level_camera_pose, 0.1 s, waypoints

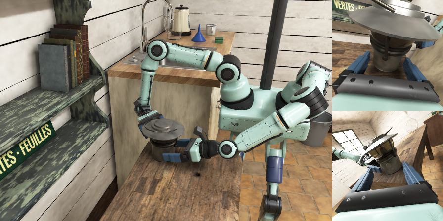R -41 596 1044, 29 -5 -95, -89 34 -29, 83. L 24 616 922, -89 26 37, 38 0 93, 94. Camera 1401, 0 44 90, 100 -1 0
R490649511529495405411534471083 L506654480411526537538500593094

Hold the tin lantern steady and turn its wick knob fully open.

R488648516529487405412534468083 L512654478411526537539500592094
